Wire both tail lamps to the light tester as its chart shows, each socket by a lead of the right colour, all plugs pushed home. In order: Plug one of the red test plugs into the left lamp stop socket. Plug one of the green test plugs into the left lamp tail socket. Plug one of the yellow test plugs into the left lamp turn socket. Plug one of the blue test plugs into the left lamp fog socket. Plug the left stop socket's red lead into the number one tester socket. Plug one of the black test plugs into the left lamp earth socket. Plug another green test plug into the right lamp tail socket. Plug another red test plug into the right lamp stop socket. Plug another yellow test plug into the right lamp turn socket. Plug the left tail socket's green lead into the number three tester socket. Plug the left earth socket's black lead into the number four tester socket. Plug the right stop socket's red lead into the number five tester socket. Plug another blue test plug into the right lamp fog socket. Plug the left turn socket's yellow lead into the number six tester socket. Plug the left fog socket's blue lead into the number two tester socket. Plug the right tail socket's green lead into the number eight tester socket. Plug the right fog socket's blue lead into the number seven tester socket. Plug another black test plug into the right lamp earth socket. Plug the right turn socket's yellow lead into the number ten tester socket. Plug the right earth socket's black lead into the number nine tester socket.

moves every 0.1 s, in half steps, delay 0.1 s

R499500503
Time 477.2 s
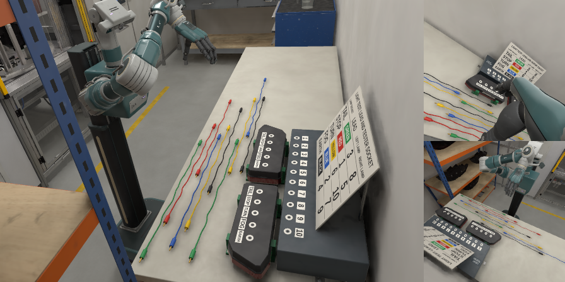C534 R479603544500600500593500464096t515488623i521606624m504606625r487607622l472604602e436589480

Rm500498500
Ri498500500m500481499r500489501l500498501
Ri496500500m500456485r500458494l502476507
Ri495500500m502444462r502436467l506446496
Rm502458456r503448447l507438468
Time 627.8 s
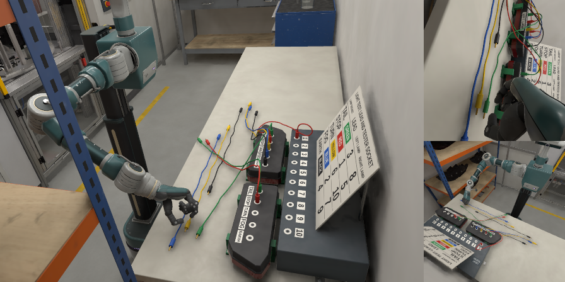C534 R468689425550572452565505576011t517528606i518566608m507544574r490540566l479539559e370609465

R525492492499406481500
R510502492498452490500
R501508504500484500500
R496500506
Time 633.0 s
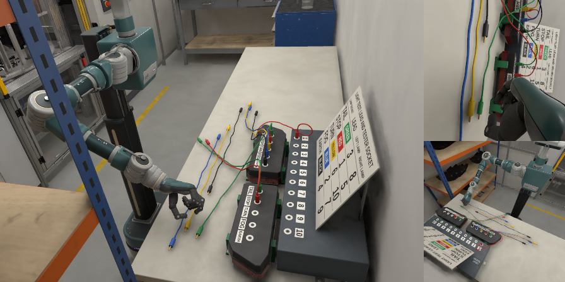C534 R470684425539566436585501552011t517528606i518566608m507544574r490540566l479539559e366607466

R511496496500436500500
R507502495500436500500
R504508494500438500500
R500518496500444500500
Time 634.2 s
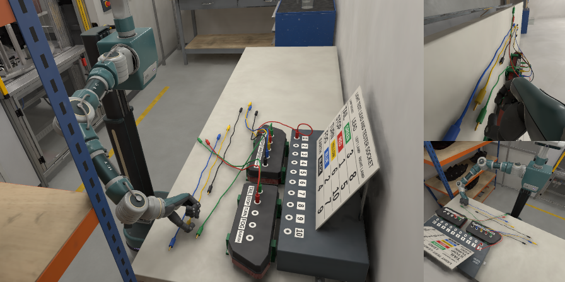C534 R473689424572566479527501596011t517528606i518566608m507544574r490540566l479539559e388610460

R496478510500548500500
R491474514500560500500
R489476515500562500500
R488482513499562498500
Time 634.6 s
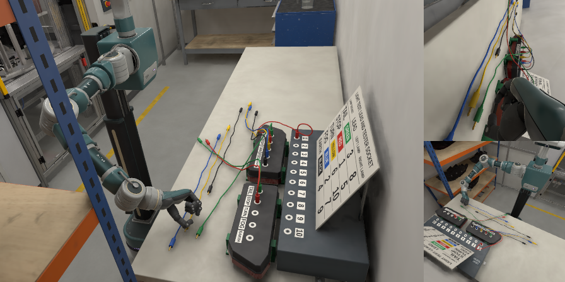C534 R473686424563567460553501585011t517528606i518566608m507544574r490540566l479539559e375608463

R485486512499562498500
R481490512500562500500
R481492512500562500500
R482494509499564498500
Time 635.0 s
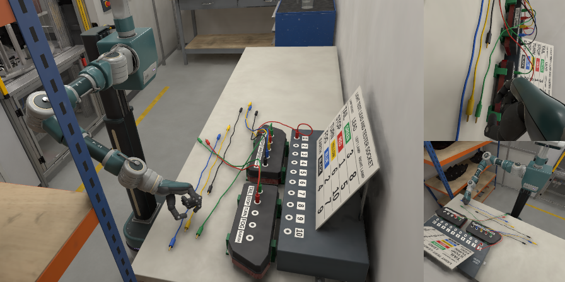C534 R468684426536566434588501548011t517528606i518566608m507544574r490540566l479539559e365604466

R484496509497564499500
R488502507498562501500
R491510506498560501500
R499524503498558501500
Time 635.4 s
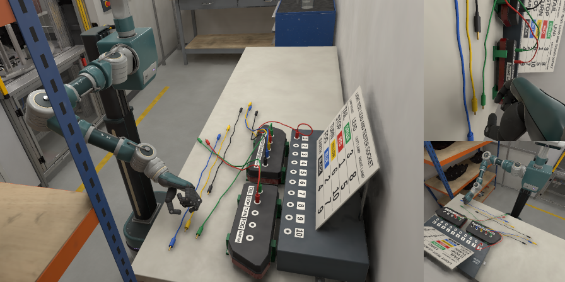C534 R464683427507566426600500510011t517528606i518566608m507544574r490540566l479539559e367605465

R503532501498552501500
R503522501498532501500
hold
hold
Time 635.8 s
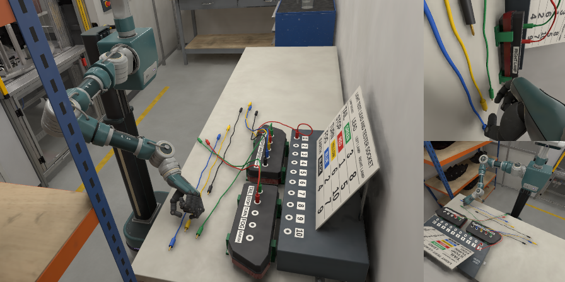C534 R464689427482566427597500475011t517528606i518566608m507544574r490540566l479539559e380608462

hold
R500516496t500503500i500497500
R499534492499498498500t500502499i500498499
R497536493t501507498i501494497m500500498r500500498l500500499
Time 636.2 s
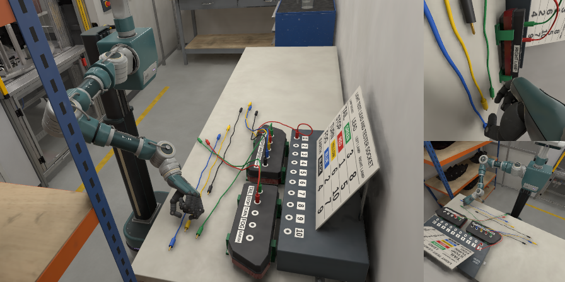C534 R463690426481566427597500475011t517529606i518565608m507544574r490540566l479539559e381609462

R497526497t501500500i500499500m499500500r499500500l500500501
R498514501t501503499i501496499m500500499r500500499l500500499
Rt501506498i501493497m500500497r500500497l501500497
Rt502507498i501491496l501500497
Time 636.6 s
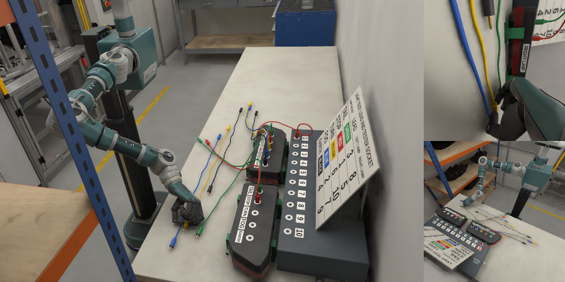C534 R463696425482566427597499475005t516533604i518562607m506544573r490540566l478539559e383610461

Rt502498503i499503502m500500502r500500501l500500501
Rr500500503l500500503
R497504499t503505499i501496499m500500502r500500502l500500502
R494504500t503512495i502488494m500500497r500501498l500500498
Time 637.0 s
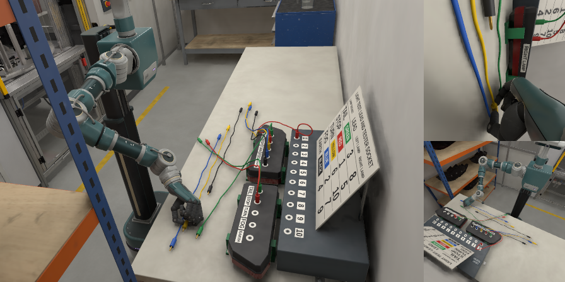C534 R463696425482566427597499475004t515533605i518561607m506544573r490540565l479539559e383610461

R490504502t504517492i503483491r500500497l501500497
R490504502t504517492i503484491m500500497r500500497
R490504502m500500497r500500497l501501498
Rm500500497r500500497l500500498
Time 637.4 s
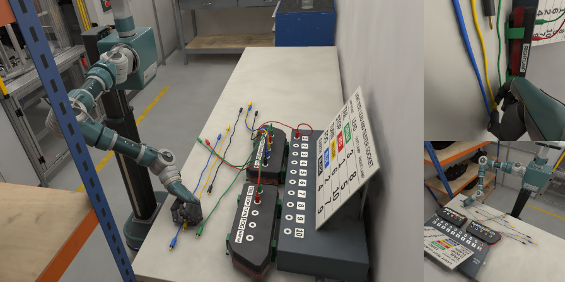C534 R463696425482566427597499475001t516536605i519559607m507544570r490540563l479539556e383610461

Rt504516491i502483490m500500497l500500498
Rm500500497r500500497l500500498
R492498501
R492486501m500500497r500501497l500501498
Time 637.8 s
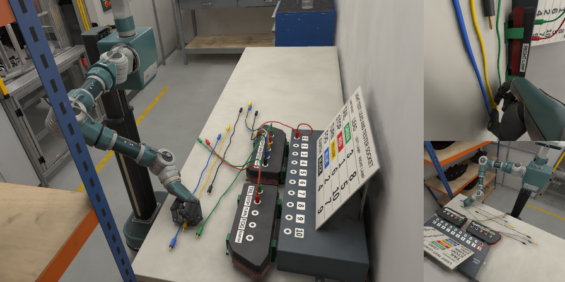C534 R462695426483566427597498475000t516536605i519559607m507544566r490540560l479540554e382610461

R498472501
R509460501
R509466501t503517489i503483489m500501499r499501499l500501499
R505482502
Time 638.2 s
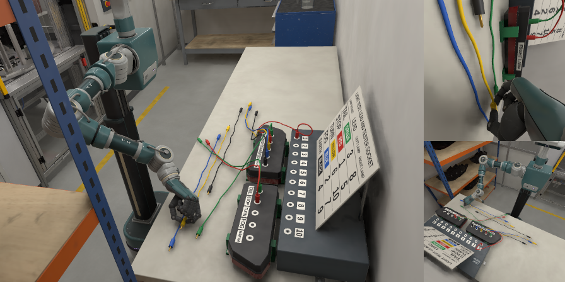C534 R462691425482566427597499475000t517536606i519559608m507544564r490541557l478541552e380609462

hold
Rt503518489r500502499
hold
hold
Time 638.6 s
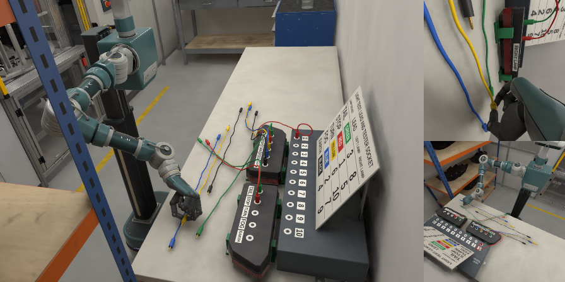C534 R463689425482566427597499475001t517536606i518559608m507545563r490543556l478542551e379608462

hold
R497498503
hold
hold
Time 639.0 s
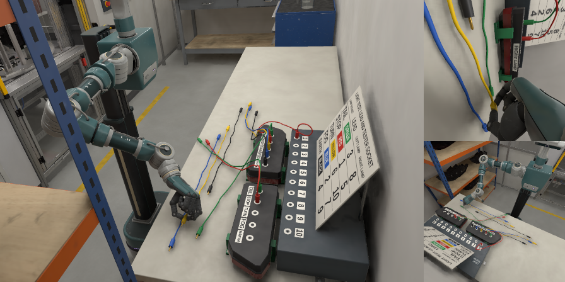C534 R463689425482566427597499475001t517536606i518559608m507545563r490543556l478542551e379608462

R503490503503502497500
R531454496520510486500
R562414493539518474500
R586400489548522468500
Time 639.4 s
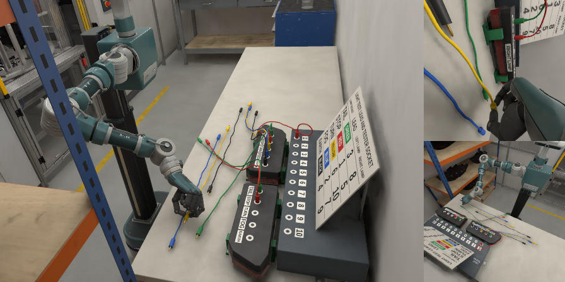C534 R469680424484577438595494468001t517536606i518559608m507545563r490543556l478542551e378607462

R597406489549522466500
R603412489549520466500
R601414490549520466500
R602416492549522466500e572490491
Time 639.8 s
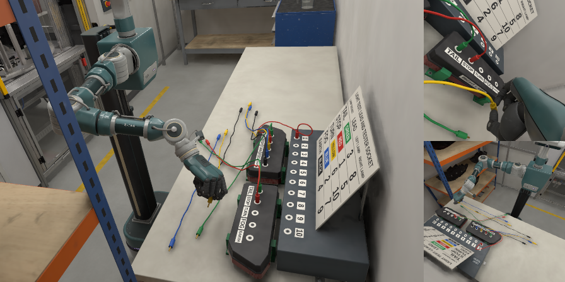C534 R488664423497594467587487452001t517535606i518559608m507545563r490543556l478542551e385607461

R600418492549522466500e578488495
R596426492547522466500e577490498
R585446492547522466500e570496502
R562492493547522466500e546506501
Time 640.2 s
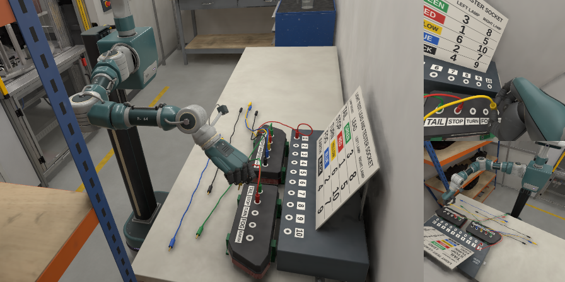C534 R510649422518598501574487434001t517535606i518559608m507545563r490543556l478542551e400605460

R534542493545522467500
R510580494542520470500
R499594498536518473500
R494588500523512482500
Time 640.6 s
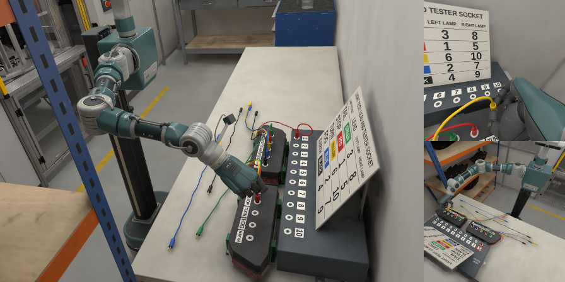C534 R519658421541587528562496421001t517536606i518558608m507545563r490543556l478542551e407608460

R494568502512506491500
R498536505
R498512505
hold
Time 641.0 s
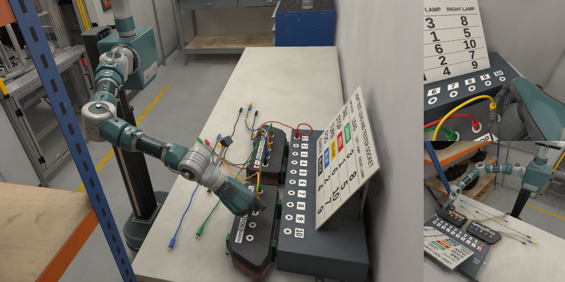C534 R519670421548581533558499419001t517536606i518558607m507545563r490543556l478542551e407614461

hold
hold
hold
Rt502518488
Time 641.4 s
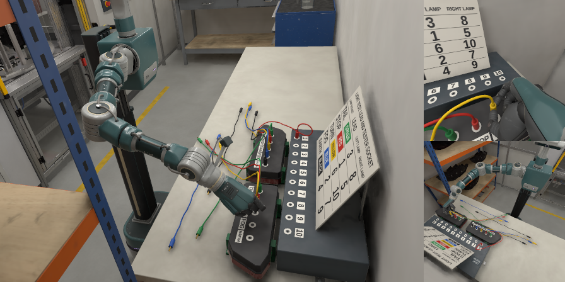C534 R518671421548581533558499419001t517536606i518558607m507545563r490543556l478542551e407614461

R498496505
hold
hold
hold
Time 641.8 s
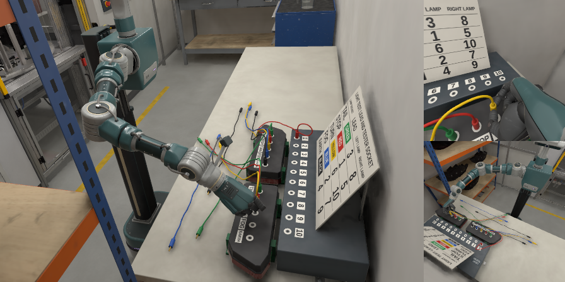C534 R518670421548581533558499419001t517536606i518558607m507545563r490543556l478542551e407614461

R493502503
R489506500
R491508499
R496510501
R498512505
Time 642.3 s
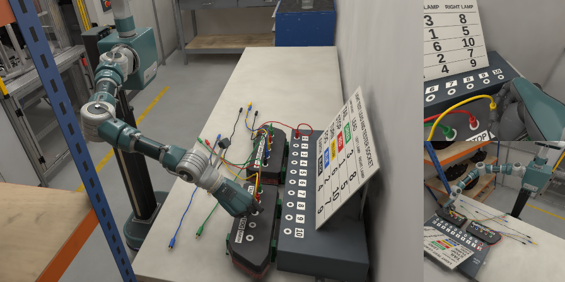C534 R517672420548581533558499419001t517536606i518558607m507545563r490543556l478542551e406614461

R498510505
R497508503
R497508503
R497508503
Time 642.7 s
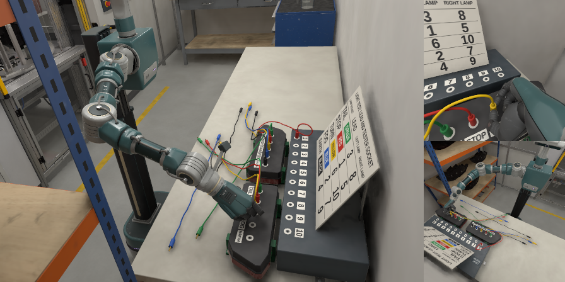C534 R517674420548581533558499419001t517536606i518558607m507545563r490543556l478542551e407615461

R497512503
R497512503
R497512503
R498514505
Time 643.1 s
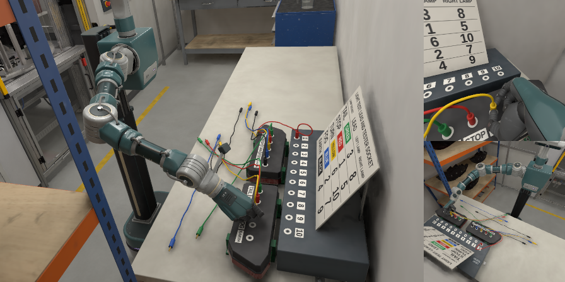C534 R517676420548581533558498419001t518536606i518558607m507545563r490543556l478542551e407616461

R500516504
R500518504
R498520505t500518488i503483490
R498518505
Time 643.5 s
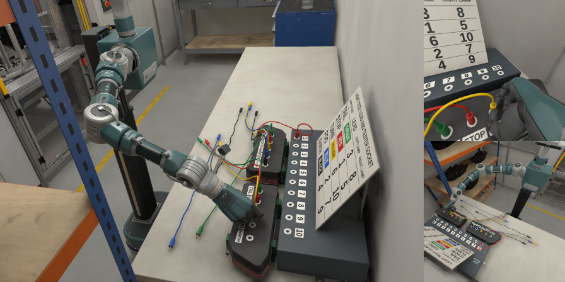C534 R517677420548581533558498419001t518535606i518558607m507545563r490543556l478542551e408617461

R498516505
hold
Ri502484491
hold
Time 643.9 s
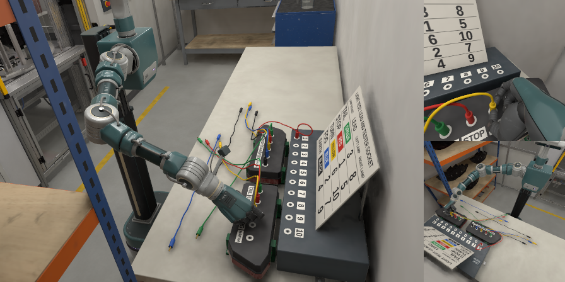C534 R517677420549581533558498419001t517535606i519558607m507545563r490543556l478542551e408617461

hold
R498506505500500500500t500514492i502487493
R496498506t500505498i501495498
R499496507t500499500i499500500
Rt500498500i495502499
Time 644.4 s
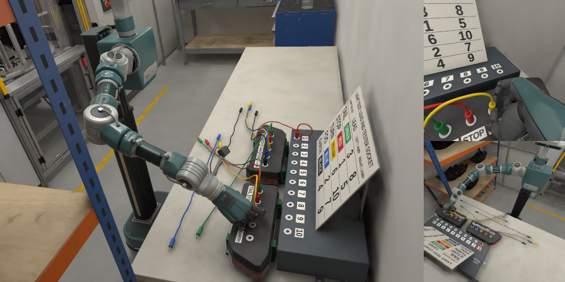C534 R517677420549581533558498418001t516535605i521558608m507545563r490543556l478542551e407617461

Rt501497501i499502500
R495492504t501496501i499503500
R483478494t501495500i499506500m500500502r500499501l500499501
R471460486498500501500t500496500i498506500m500499506r500499502l500500503
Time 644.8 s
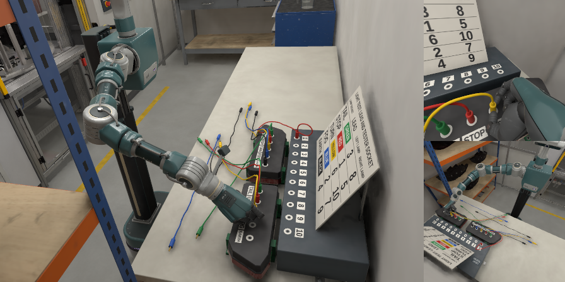C534 R516677420549581533558498419006t517532606i519561607m507545563r490543556l478542551e407617461

R468436489487494510500i499504500r500498506l500499503
R473416498472488522500m500500506r500499504l501497504
R479410506462484530500m500500506r500499507l501498505e488462496
R477418511458484534500r500499505l500500503e490466497
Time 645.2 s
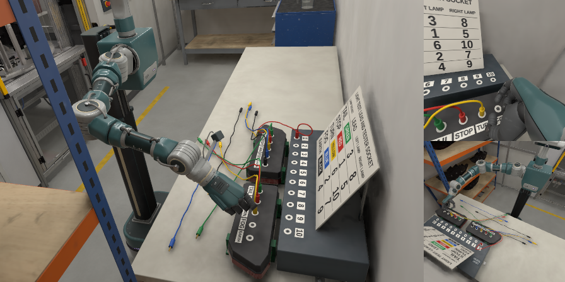C534 R509661417535591521564493424011t517529606i518566607m507544571r490541562l479539556e400609460

R466446511454482536500r500499503l500501503e484476498
R451478513454482536500r500500502l500500502
R439510514454482536500r500500501
R431532515454482536500
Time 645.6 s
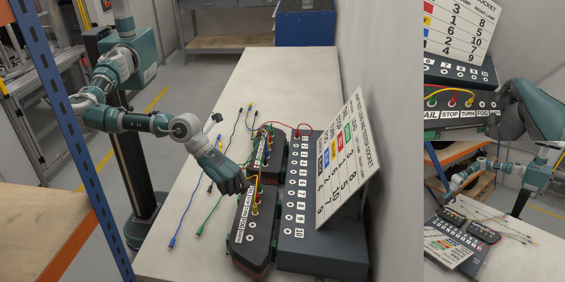C534 R499655418510599491576487436011t517529606i518566607m507544574r490540566l478539559e394606460

R424548515455482537500l501500500
R422558514456482537500m500500501
R425562512456480535500
R432568514454482536500
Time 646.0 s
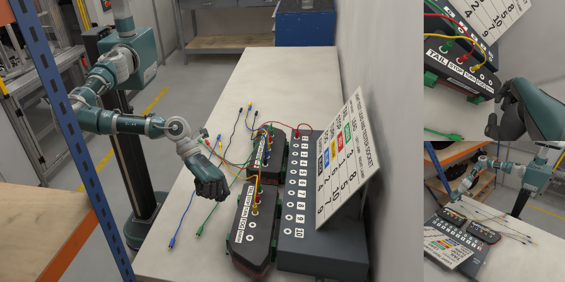C534 R482666419488590458587489451011t517529606i518566607m507544574r490540566l479539559e385607461

R449576514454482536500
R468584511458484534500
R485584506469488525500
R495574504482492514500
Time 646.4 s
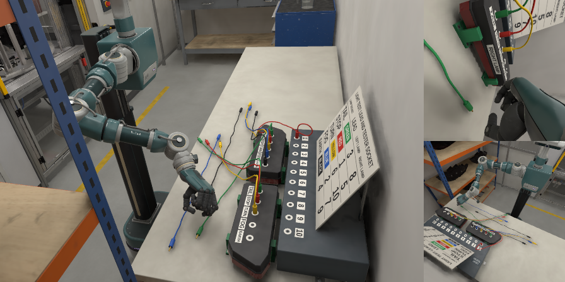C534 R474681420476571434593497463011t517529606i518566607m507544574r490540566l479539559e387609461

R497544503491496506500
R497514503
hold
R499496503500500500500
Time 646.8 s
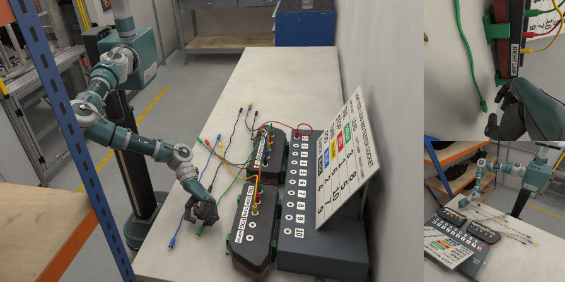C534 R474689420474566430594499465011t517529606i518566607m507544575r490540566l479539559e392612460

R501500502t501501500i500498500
R500516496t501502499i500498499m500500499
R498530490t500501500i500498500m499500500
R496534491t500502499i500498499m500500499
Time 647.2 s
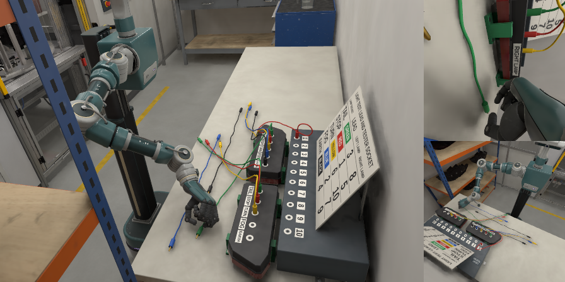C534 R474692419474566430594499465009t518530606i518564607m506544574r490540566l479539559e393613460

R496526495t500500501i500500501m500500501e517504500
R497514499
hold
hold
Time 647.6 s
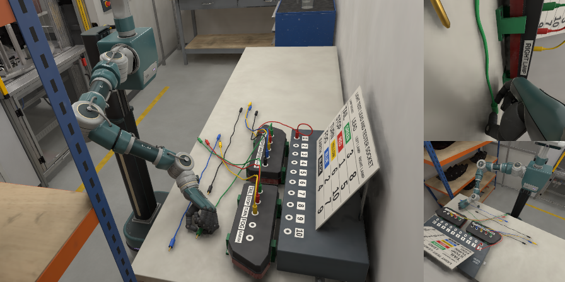C534 R474696418475566430594499465008t517531606i518564607m506543575r490540566l479539559e395613460

Rt500502501i500498501
Rt500504501i500496501
Ri501495500
R496504501501502502500t501503500i501495500
Rt501502500i501495500
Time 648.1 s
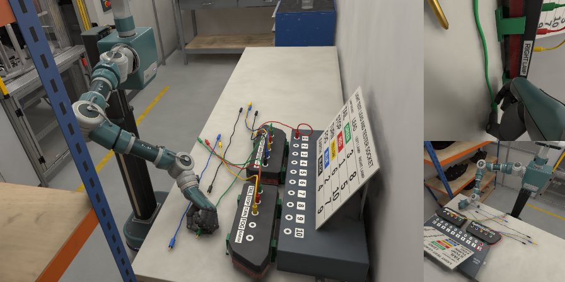C534 R474696418475566430594499465004t517534607i518562608m506543575r490540566l479539559e395614460

Rt501502500i501495500
Rt501501498i500497498m500500499
Rt502508495i502491495m500500497r500500497l500500498
Rt502514491i503485491
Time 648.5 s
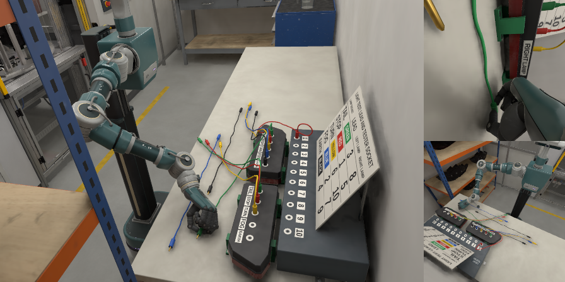C534 R474696417474566430593499464001t517535606i518559607m506543574r490540566l479539559e396614460

Rt502516491i503484491m500500497r500500497l501500497
Rt502517490i503483490m500500497r500500497
Rm500500497r500500497l501501498
Rm500500497r500500497l500500498
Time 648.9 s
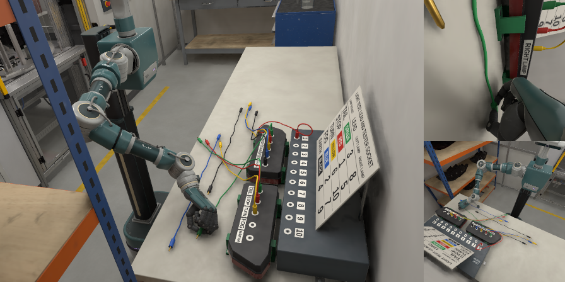C534 R474696417474566430593499464001t517535606i519559607m506544570r490540562l479539556e396614460

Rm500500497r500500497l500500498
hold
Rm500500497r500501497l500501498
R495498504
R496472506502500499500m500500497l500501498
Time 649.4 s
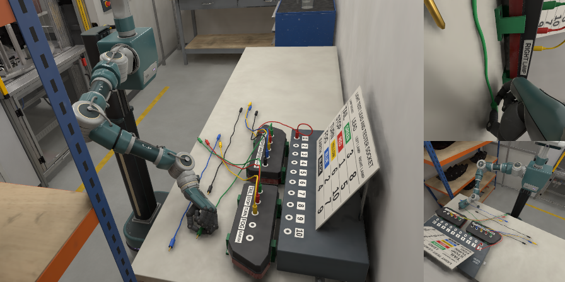C534 R474695418474567430593499464001t517535606i519559607m506544565r490541558l479540553e395614460

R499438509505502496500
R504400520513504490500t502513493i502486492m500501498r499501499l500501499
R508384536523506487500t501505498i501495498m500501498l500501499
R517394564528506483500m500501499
